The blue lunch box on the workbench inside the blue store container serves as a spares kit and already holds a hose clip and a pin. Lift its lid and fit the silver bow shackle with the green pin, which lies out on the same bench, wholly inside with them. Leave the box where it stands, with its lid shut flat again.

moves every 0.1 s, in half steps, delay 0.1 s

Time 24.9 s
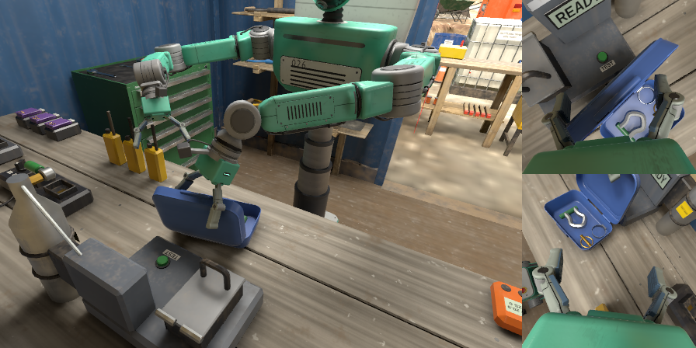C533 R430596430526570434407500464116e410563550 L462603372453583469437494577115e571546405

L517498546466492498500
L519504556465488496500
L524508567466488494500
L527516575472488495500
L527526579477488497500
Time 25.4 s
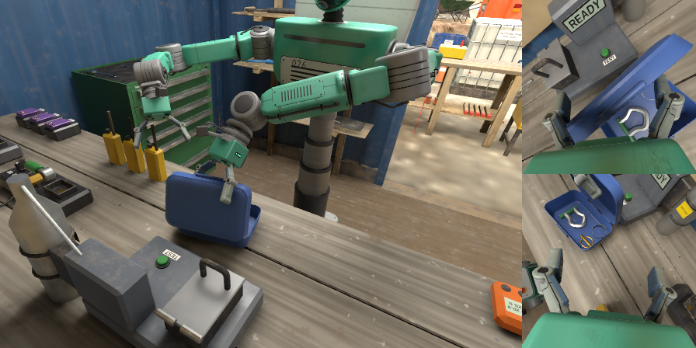C533 R430596430526570434407500464116e410563550 L467603386457568440432520571115e570538407

L526544576479492498500
L524558571481496498500
L520562561483498499500
L517558551482500501500
L516546544487500501500
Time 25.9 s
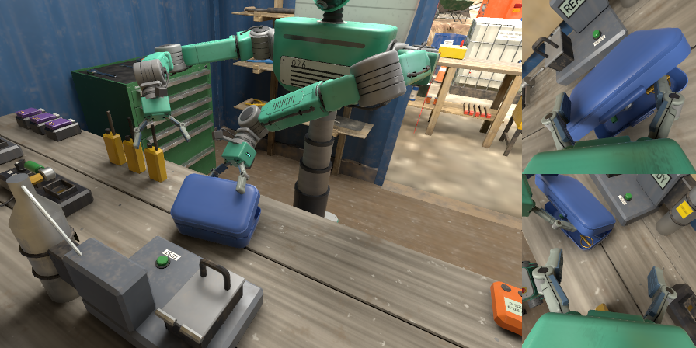C533 R430596430526570434407500464116e410563550 L472614404462556427429533562115e560544413

L516536539493500501500
L509528524
L505528509
L504528500
L504528500
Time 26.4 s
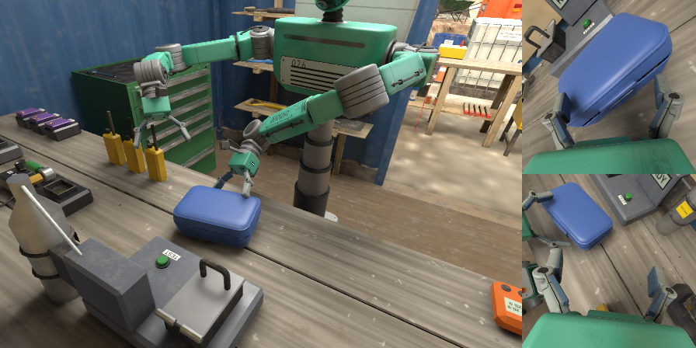C533 R430596430525570434407500464116e410563550 L475626413462549422428537559115e555551417

L503522497
hold
R502500496
hold
L505514498
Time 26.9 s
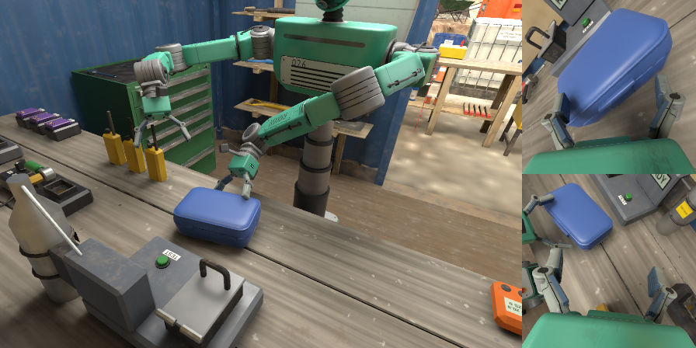C533 R431595430525570434407500464116e410563550 L475628414463548420429541557116e554553419

L504492500
L504468500
L505448504
R505494504500500500500 L510440513505500504500
L518438523511498505500
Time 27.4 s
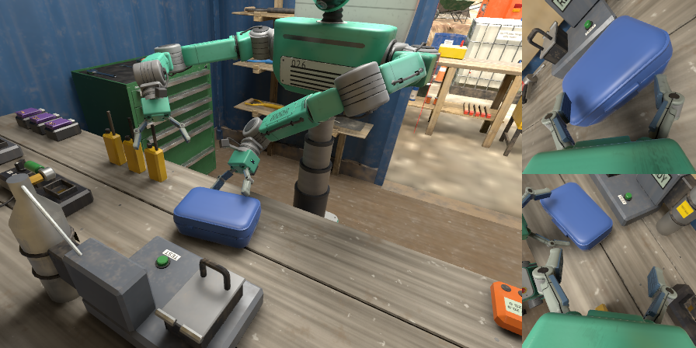C533 R430596429526570434407500464116e410563550 L475622414462550422429538559115e556549417

R504496502 L525438528520498504500
L530438526525496507500
L532440527530496506500
L534442528530496506500
L531444524528496505500
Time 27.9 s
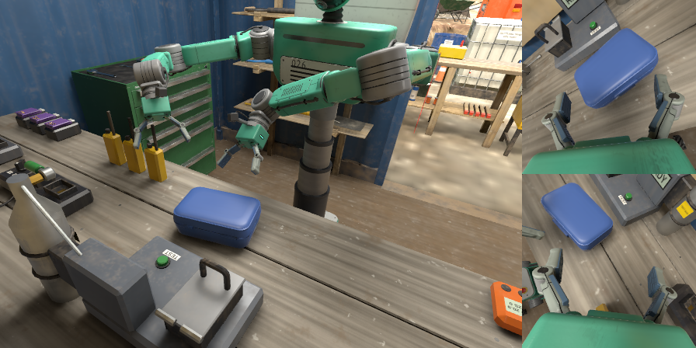C533 R430596430526570434407500464116e410563550 L481608420461560430426525563115e565538410

L523460518520496504500
L513478510512498503500
L507490505
hold
L504498502
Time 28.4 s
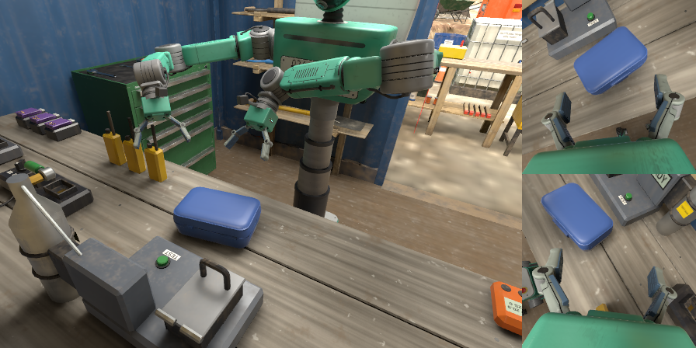C533 R430596430526570434407500464116e410563550 L486598425460571441424510564115e572534406

hold
hold
hold
L503498499
L503500499
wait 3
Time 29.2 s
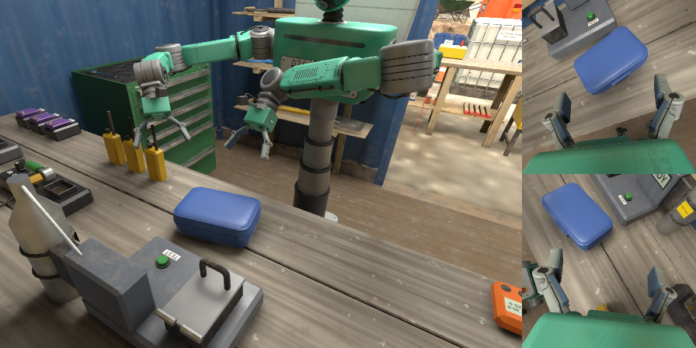C533 R430596430526570434407500464116e410563550 L486598425460571441424510564115e572534406

hold
hold
hold
hold
hold
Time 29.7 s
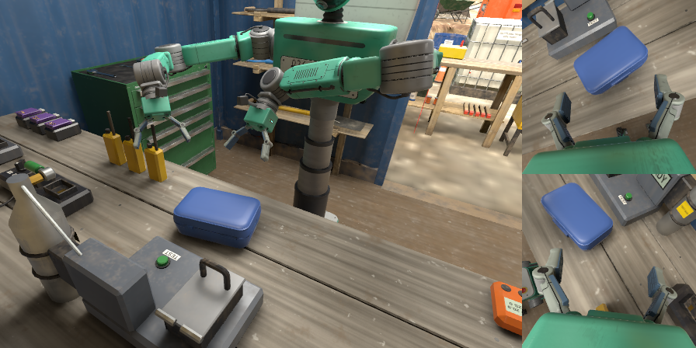C533 R430596430526570434407500464116e410563550 L486598425460570441424510564115e572534406

hold
hold
hold
hold
hold
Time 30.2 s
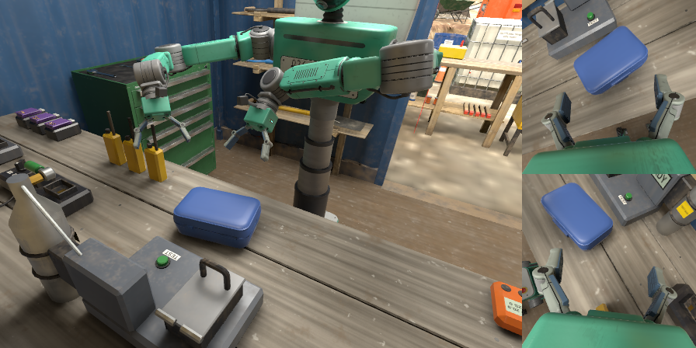C533 R430596430526570434407500464116e410563550 L486598425460570441424510564115e572534406

done
